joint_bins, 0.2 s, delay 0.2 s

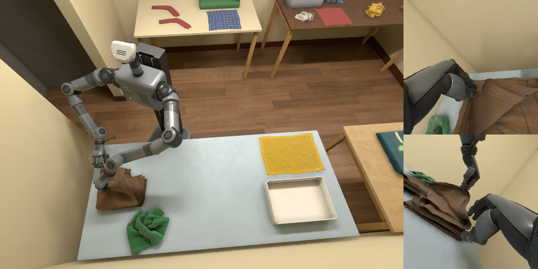R joints 46 69 -87 105 -63 -34 139, 567 -102 71, 57 30 -76, 67 35 65, 41, tips 17 18 123, 26 76 124, 6 76 125, -15 76 121. L joints 78 50 -91 96 38 -38 70, 691 34 146, 19 -7 -98, -90 38 -20, 0, tips 16 -37 125, 24 -51 125, 6 -50 125, -13 -48 121. Torso joints 648. Base. Camera 720 690 1329, -43 -18 -88, -37 93 0

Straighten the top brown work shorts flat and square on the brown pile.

128 128 128 128 128 128 128 109 128 128 128 128 128 128 128 128 128 128 128 128 133 115 124 110 153 126 111 0 128 128 128 128 128 128 128 128 128 128 128 128 128 128 128 128
